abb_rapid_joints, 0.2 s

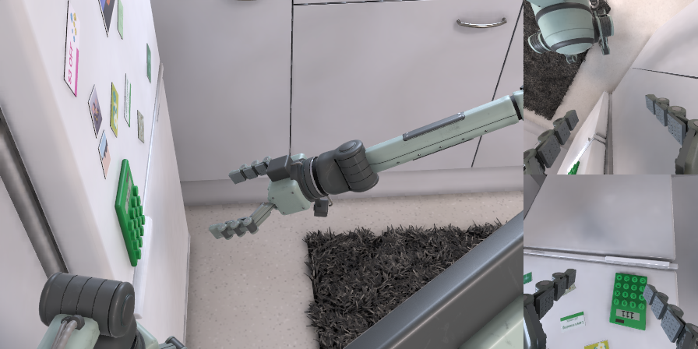R joints -50 126 33 111 -147 9 -100, 672 -192 70, 74 45 -51, -50 86 4, 116. L joints -40 139 58 112 125 -83 58, 456 155 149, 0 0 -100, 0 100 0, 116. Torso joints 154. Camera 150 261 835, 48 -51 -71, -74 -67 -2
T_ROB_R: MoveAbsJ [-50.0,126.2,33.3,111.0,-147.2,9.5,-100.4], vmax, fine, tool0;
T_ROB_R: g_MoveTo 116.0;
T_ROB_L: MoveAbsJ [-39.9,138.8,58.4,112.0,125.1,-82.6,58.0], vmax, fine, tool0;
T_ROB_L: g_MoveTo 116.0;
Set_torso [153.7];

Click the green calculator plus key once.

Stop;
